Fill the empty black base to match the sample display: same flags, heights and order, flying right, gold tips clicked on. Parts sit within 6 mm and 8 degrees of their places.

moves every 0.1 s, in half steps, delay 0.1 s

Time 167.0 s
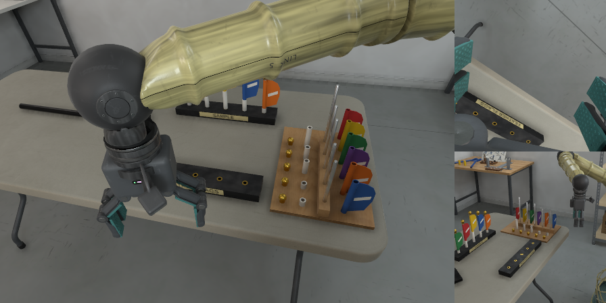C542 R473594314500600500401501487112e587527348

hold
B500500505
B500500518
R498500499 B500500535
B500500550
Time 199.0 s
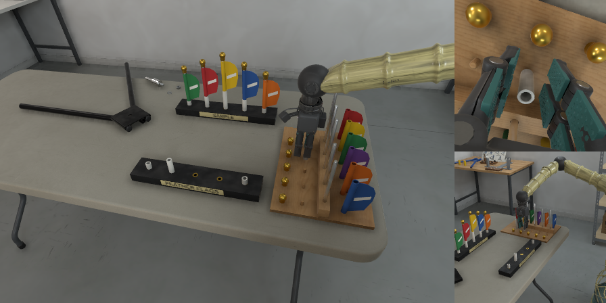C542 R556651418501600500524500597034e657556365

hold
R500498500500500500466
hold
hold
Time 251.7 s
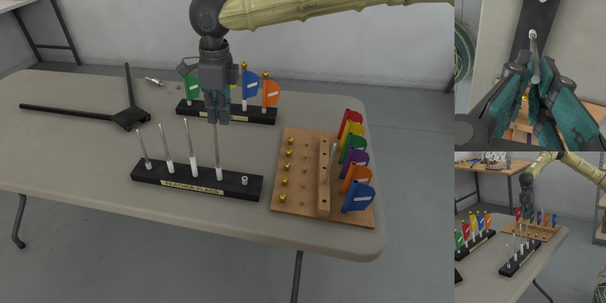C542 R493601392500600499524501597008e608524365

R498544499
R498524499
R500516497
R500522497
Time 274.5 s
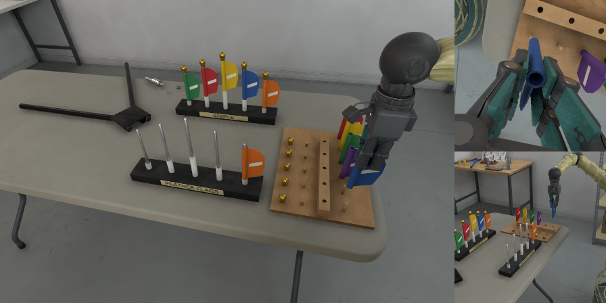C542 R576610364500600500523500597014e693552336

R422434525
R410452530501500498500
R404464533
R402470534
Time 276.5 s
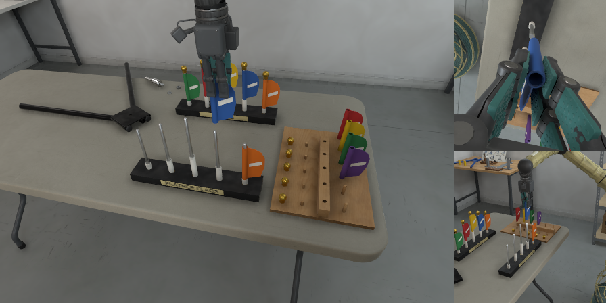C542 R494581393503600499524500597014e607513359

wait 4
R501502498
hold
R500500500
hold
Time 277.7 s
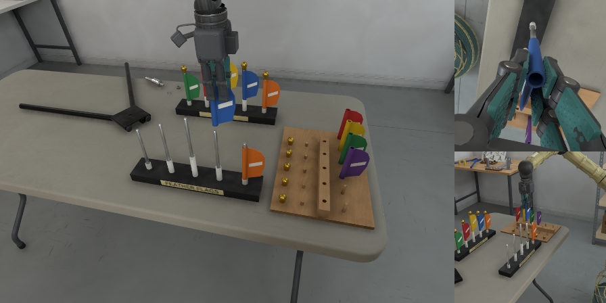C542 R494584392503600499524500597014e607514359

R500540500
R503554500
R500572500
R500590500
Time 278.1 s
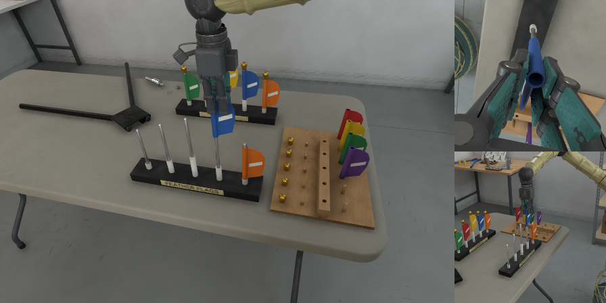C542 R494594392503600499524500597014e606517361

R500598500
R500596500
R500584500
R500560500
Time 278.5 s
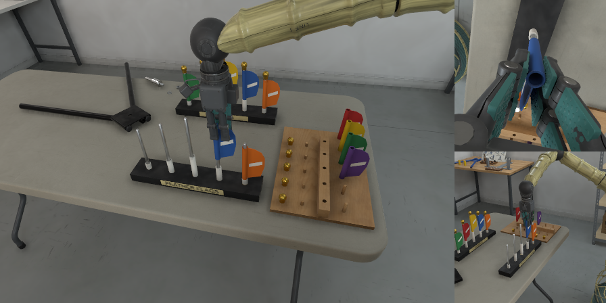C542 R494614392503600499524500597014e605524365

R501532498
R500510497
hold
hold
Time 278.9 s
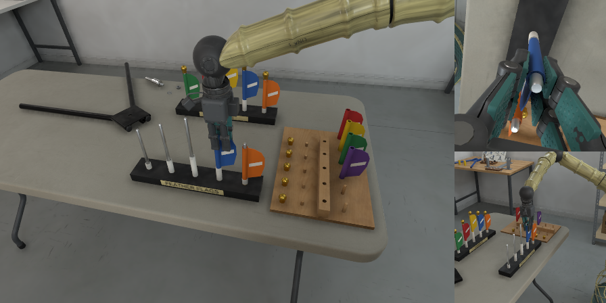C542 R494620392503600499524500597014e604527367

R500502500
R500502500500500500519
R500500500
R500494500
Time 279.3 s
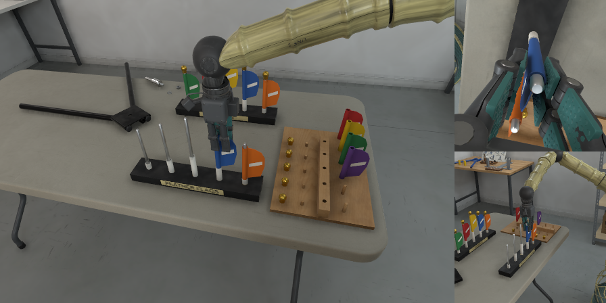C542 R494621392503600499524500597028e604527367

R501482498
R501466498
R498448499
R519446493
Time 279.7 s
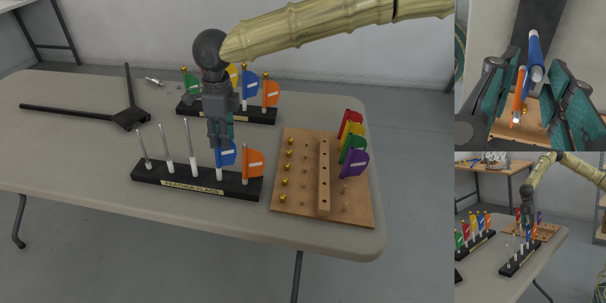C542 R494616392503600499524500597034e604526366

R557460481
R589482474
R600498476
R603508486500500500500
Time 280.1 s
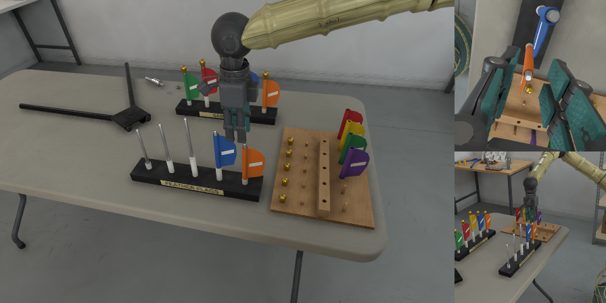C542 R507609388502600500524500597034e616522363

R602510499
R602510514
R601512527
R599512536
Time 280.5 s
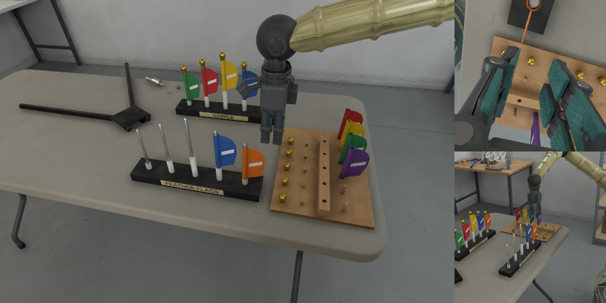C542 R529611389502600500524500597034e638525360

R596512542500500500500
R592512546
R593512549
R591512551
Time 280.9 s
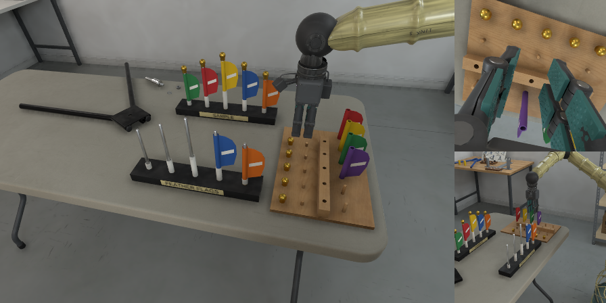C542 R549614398501600500524500597034e656532356

R587512552
R587510555
R589510556500500500500
R589510556
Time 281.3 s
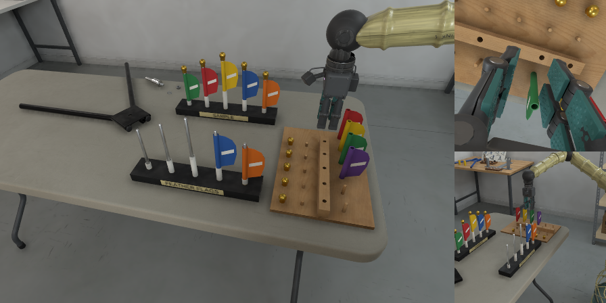C542 R568616409501600499524501597034e670539351

R589512554
R584518552
R581528550
R564536540
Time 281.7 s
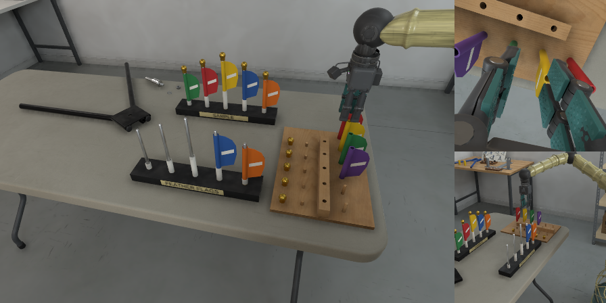C542 R587620421500600499524501597034e679547348

R534538522e514528499
R512528508e506518502
R500512500
hold
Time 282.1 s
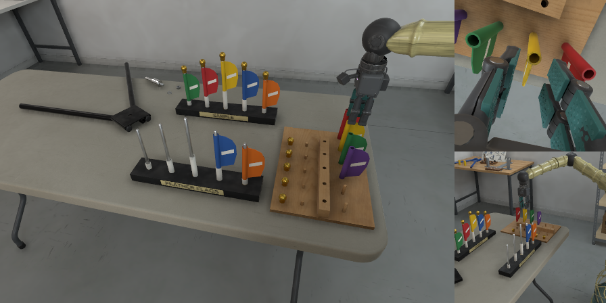C542 R594627425500600499524501597034e683553347

hold
hold
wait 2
R497498500
R497498500
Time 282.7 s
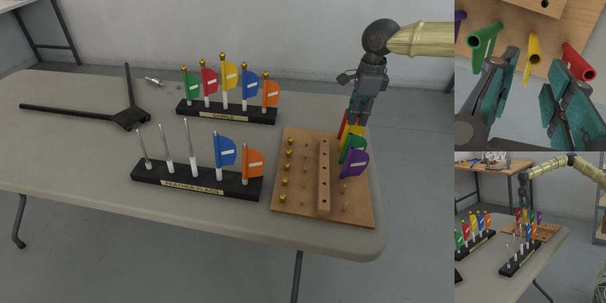C542 R594627425501600499524501597034e683552347

hold
hold
R498516499
R498536499
R500548497500498500500
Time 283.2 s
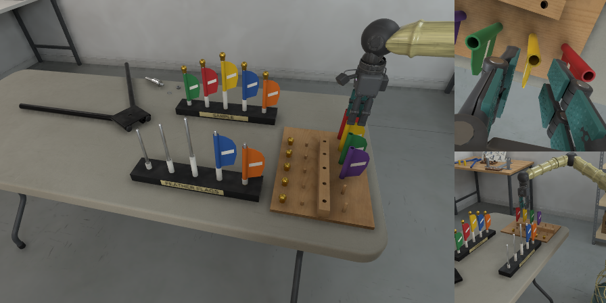C542 R594628425501600499524500597034e682553347

R501544498
R498530499
R498514499
R498502499
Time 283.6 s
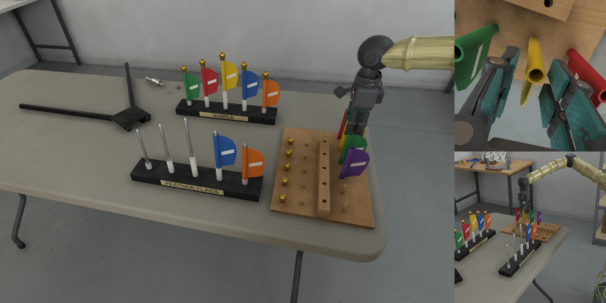C542 R594637425501600499523501597034e682555348

R498500499
R498498499502500501466
hold
hold
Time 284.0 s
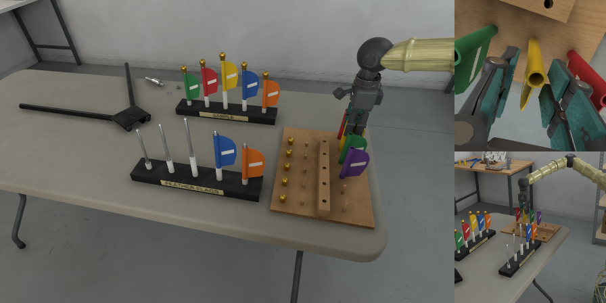C542 R594638425500600500523500597031e682555348

hold
R498496499
R498480499
R498458499
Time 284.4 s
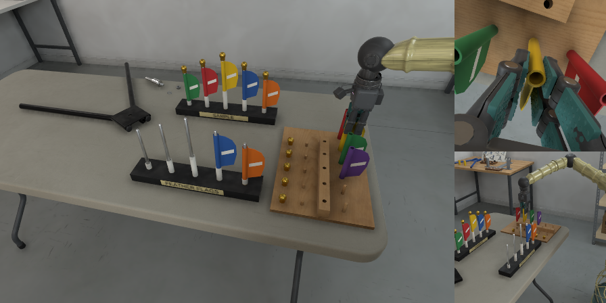C542 R594637425500600500523500597014e683555348

R498430499
R496408499
R486400495
R471402493
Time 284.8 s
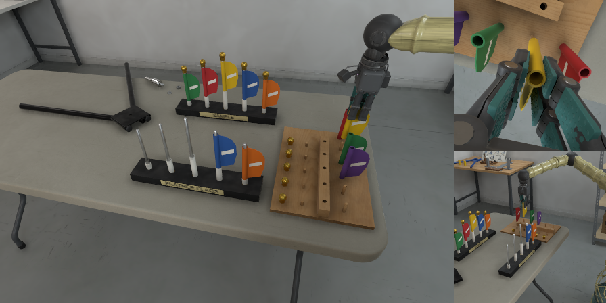C542 R593621425500600500523500597014e683552346

R450414488
R429426484500500497500
R416440480
R411448478498500499500
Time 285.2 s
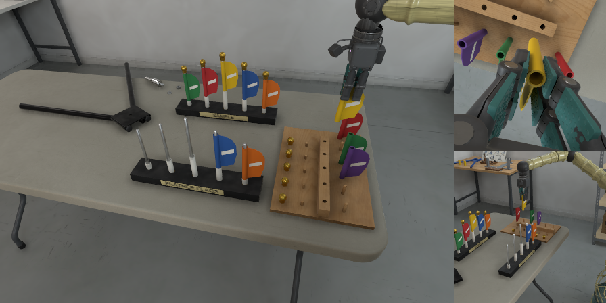C542 R582604422501600500523500597014e677542347

R409452476
R406454477
R406456477
R406456477
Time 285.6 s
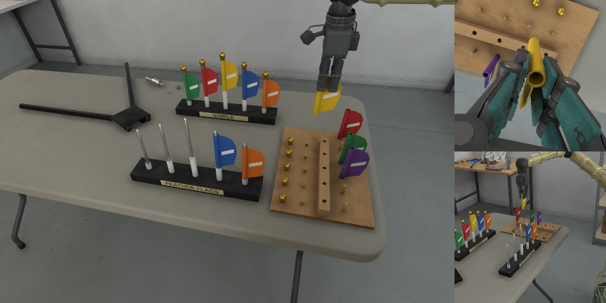C542 R562594418502600499523500597014e663531351

R405458478500500500500
R405462478
R403464477e426472515
R403464474
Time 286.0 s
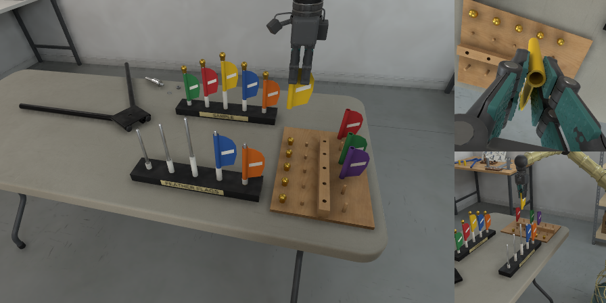C542 R542585413502600499523500597014e647522355

R402468475500502500500
R402472475
R399474476
R401478477
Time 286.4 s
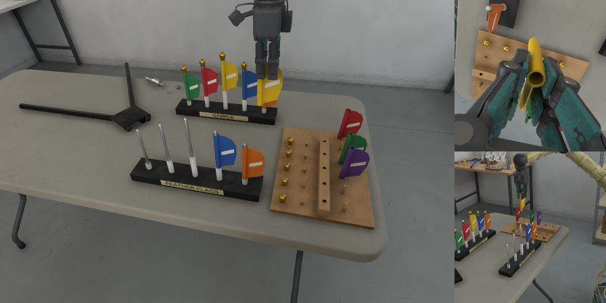C542 R521578408503600499524500597014e630516357

R399480476
R399482476500500500500
R399482476
R399484476
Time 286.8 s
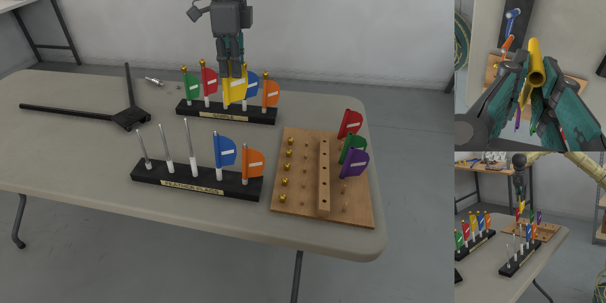C542 R499574403503600499524500597014e610512357

R400488474
R406492477
R431502482
R461510490
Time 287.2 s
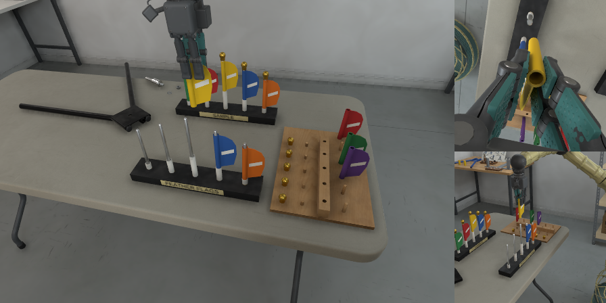C542 R479572398503600499524500597014e591511357

R487508497
R497502500
hold
hold
